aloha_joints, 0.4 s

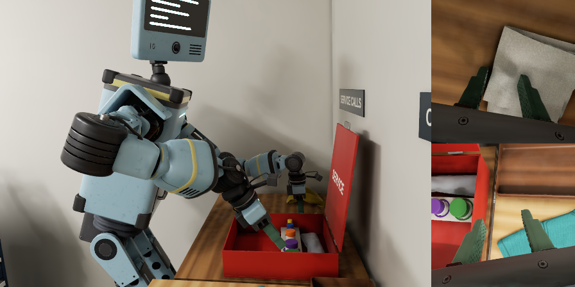R joints 63 94 -70 134 44 -43 55, 402 -397 919, 58 7 -81, 10 -99 -2, 49. L joints 60 0 -27 64 17 -96 15, 577 111 783, 7 -3 -100, -18 -98 1, 42. Torso joints 461. Base. Camera 285 -1179 1285, -2 99 -16, 100 1 -6
[1.043, -0.004, -0.474, 1.119, 0.293, -1.676, 0.256, 0.38, 1.108, 1.643, -1.218, 2.332, 0.771, -0.755, 0.956, 0.45, 0.461, 0.000, 0.000, 0.000]

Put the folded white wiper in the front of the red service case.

[1.038, -0.008, -0.477, 1.087, 0.288, -1.640, 0.251, 0.38, 1.108, 1.642, -1.217, 2.330, 0.773, -0.755, 0.954, 0.45, 0.461, 0.000, 0.000, 0.000]
